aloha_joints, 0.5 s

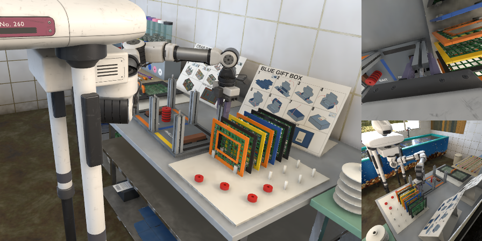R joints -60 102 84 109 77 92 -47, 705 38 937, 0 0 -100, -4 -100 0, 30. Torso joints 584. Base. Camera -85 -803 1405, 53 75 -41, 83 -55 6
[-1.054, 1.780, 1.467, 1.898, 1.339, 1.599, -0.816, 0.27, 0.584, 0.000, 0.000, 0.000]

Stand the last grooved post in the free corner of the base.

[-1.054, 1.769, 1.483, 1.905, 1.355, 1.586, -0.818, 0.40, 0.584, 0.000, 0.000, 0.000]
